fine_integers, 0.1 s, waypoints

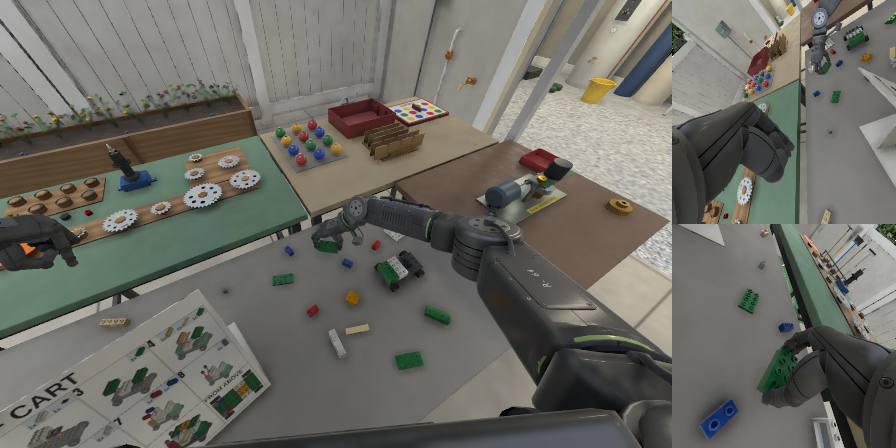R 576 -15 813, 0 0 -100, 23 97 0, 57, tips 13 6 105, 20 76 105, 6 76 105, -8 35 47, -18 35 43. L 375 420 1093, 0 0 -100, -82 58 0, 0, tips 18 -37 67, 15 -40 105, 5 -37 63, -8 -34 56, -19 -32 50. Base. Head -4 49. Camera 131 -5 1431, 65 -5 -75, -7 -100 0
57558,-1522,81329,-3685,-31179,-21,5735,1281,563,10467,2007,7552,10541,571,7564,10509,-808,3541,4711,-1841,3524,4261,37506,41994,109318,-14442,27864,31,0,1794,-3730,6727,1478,-4012,10463,488,-3677,6265,-847,-3372,5587,-1893,-3226,4989,0,0,0,-743,8521

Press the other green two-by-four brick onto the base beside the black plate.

57573,-1468,81320,-3820,-31134,87,4275,1619,4567,9460,1871,5504,10334,450,5506,10031,-814,3575,4714,-1790,3429,4351,37548,42032,109282,-14328,27910,-21,0,1852,-3785,6802,1475,-4021,10494,492,-3643,6272,-837,-3385,5603,-1850,-3229,5041,51,-105,-1012,-742,8521
